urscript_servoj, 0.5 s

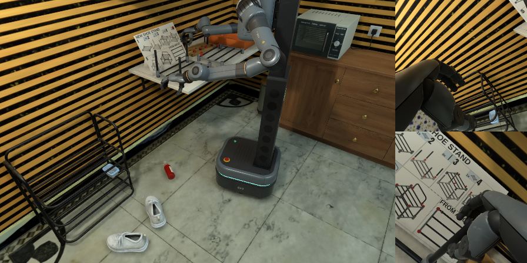R joints 8 42 -27 102 -2 -49 56, 626 -291 965, 30 -4 -95, 94 -14 30, 46, tips 17 16 124, 26 78 125, 6 77 124, -16 80 121. L joints -47 47 3 123 6 -12 39, 399 417 955, 40 -1 -92, -92 1 -40, 60, tips 17 -9 124, 27 -85 125, 6 -85 125, -16 -85 121. Torso joints 783. Base. Camera -220 1557 1642, 31 -74 -60, -93 -37 -2
servoj([0.1483, 0.7296, -0.4773, 1.7784, -0.0275, -0.8622, 0.9769]) # right
rq_move(134) # right
set_thumb([0.017, 0.016, 0.124]) # right
set_index([0.026, 0.078, 0.125]) # right
set_middle([0.006, 0.077, 0.124]) # right
set_ring([-0.016, 0.080, 0.121]) # right
servoj([-0.8226, 0.8278, 0.0530, 2.1494, 0.1109, -0.2130, 0.6742]) # left
rq_move(97) # left
set_thumb([0.017, -0.009, 0.124]) # left
set_index([0.027, -0.085, 0.125]) # left
set_middle([0.006, -0.085, 0.125]) # left
set_ring([-0.016, -0.085, 0.121]) # left
set_torso([0.783])
set_base([0.000, 0.000, 0.0000])

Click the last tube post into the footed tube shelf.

servoj([0.1036, 0.8522, -0.3373, 1.9482, 0.0608, -0.9779, 0.9688]) # right
rq_move(156) # right
set_thumb([0.017, 0.018, 0.124]) # right
set_index([0.026, 0.075, 0.125]) # right
set_middle([0.006, 0.076, 0.125]) # right
set_ring([-0.016, 0.075, 0.121]) # right
servoj([-0.8250, 0.8257, 0.0534, 2.1507, 0.1091, -0.2117, 0.6734]) # left
rq_move(96) # left
set_thumb([0.017, -0.008, 0.124]) # left
set_ring([-0.016, -0.086, 0.121]) # left
set_base([0.000, 0.000, -0.0006])
